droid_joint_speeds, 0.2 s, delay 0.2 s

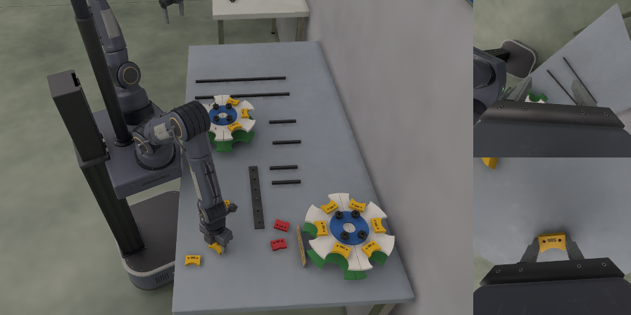R joints 65 29 -16 113 11 20 -114, 138 -550 835, 0 0 -100, 45 -89 0, 50. L joints 20 0 8 85 -20 90 -80, 365 386 1222, 0 1 -100, 92 39 0, 81. Torso joints 575. Base. Camera -81 -1185 2036, 29 61 -74, 90 -44 -1

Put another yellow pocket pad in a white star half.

[-0.20, -0.30, -0.17, 0.08, -0.13, 0.23, 0.14, 0.65, 0.00, 0.00, 0.00, 0.00, 0.00, 0.00, 0.00, 0.26, 0.000, 0.000, 0.000, 0.00]
